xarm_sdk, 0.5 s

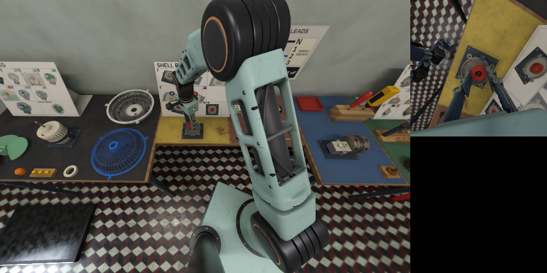R 353 418 74, 0 0 -100, 44 90 0, 39. Camera -19 162 681, 46 21 -86, 41 -91 0
arm.set_servo_cartesian([353.3, 418.0, 73.5, 179.9, 0.0, 154.0])
arm.set_gripper_position(242)

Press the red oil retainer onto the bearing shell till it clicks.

arm.set_servo_cartesian([353.2, 406.7, 72.0, 180.2, 0.1, 153.9])
arm.set_gripper_position(175)
